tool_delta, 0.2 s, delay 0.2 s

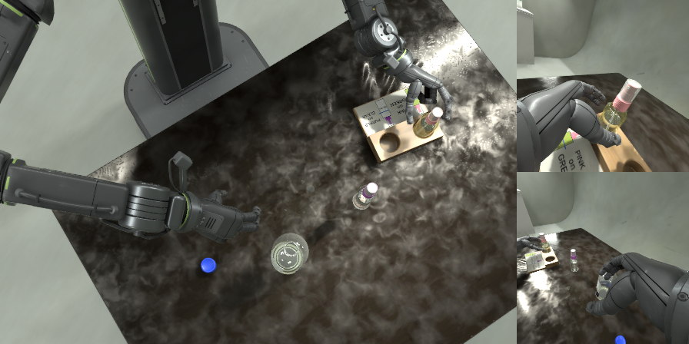R -35 1046 203, 27 86 43, 84 0 -54, 50, tips 12 8 104, 20 71 105, 6 70 105, -8 34 56, -18 33 50. L 357 1225 425, 11 47 -87, -99 -1 -13, 63, tips 12 -1 105, 20 -76 105, 5 -77 105, -8 -34 56, -18 -33 50. Base. Camera 1287, 0 97 24, 100 0 0

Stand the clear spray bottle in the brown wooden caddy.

R501500500500500500499t499500500i500500500m500500500r500500500l500499500 L494538441494500503499t500500500i500500500m500501500r500500500l500500501 B500500500
